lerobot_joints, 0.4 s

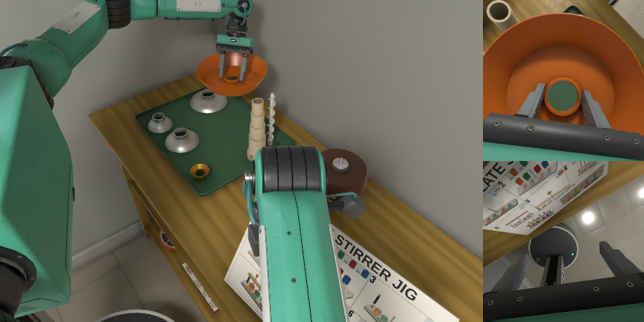R joints 98 50 -84 124 -79 98 -106, 460 -197 354, 0 0 -100, 0 -100 0, 110. L joints 95 63 -106 62 -60 96 -126, 588 547 231, -25 -39 -89, -83 55 -1, 57. Torso joints 760. Camera 332 -462 878, 19 68 -71, 96 -29 -2
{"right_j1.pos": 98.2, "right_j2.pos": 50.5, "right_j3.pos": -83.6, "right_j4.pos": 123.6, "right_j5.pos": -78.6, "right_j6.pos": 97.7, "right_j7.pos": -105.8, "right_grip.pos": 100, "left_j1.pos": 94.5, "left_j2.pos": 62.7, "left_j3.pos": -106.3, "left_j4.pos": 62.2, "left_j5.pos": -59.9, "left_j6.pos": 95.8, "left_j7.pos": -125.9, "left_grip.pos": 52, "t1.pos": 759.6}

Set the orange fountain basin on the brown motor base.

{"right_j1.pos": 98.2, "right_j2.pos": 50.6, "right_j3.pos": -83.5, "right_j4.pos": 123.6, "right_j5.pos": -78.6, "right_j6.pos": 97.6, "right_j7.pos": -105.8, "right_grip.pos": 100, "left_j1.pos": 104.1, "left_j2.pos": 63.9, "left_j3.pos": -103.8, "left_j4.pos": 64.7, "left_j5.pos": -59.1, "left_j6.pos": 103.5, "left_j7.pos": -114.5, "left_grip.pos": 43, "t1.pos": 759.8}
